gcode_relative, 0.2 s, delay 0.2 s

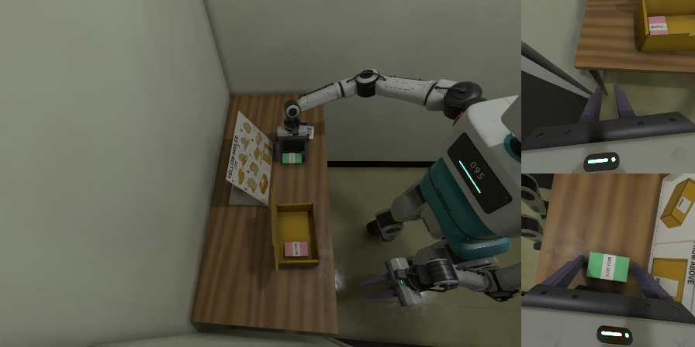R 547 -398 17, 7 35 -93, 98 -20 0, 115. L 418 208 68, 57 0 -82, 0 -100 0, 29. Base. Camera 686 261 1061, 2 -51 -86, -98 15 -11

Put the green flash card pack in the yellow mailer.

T1 G91 G1 X0.0 Y0.0 Z0.0 A0.0 B0.0 C0.0 S78.7
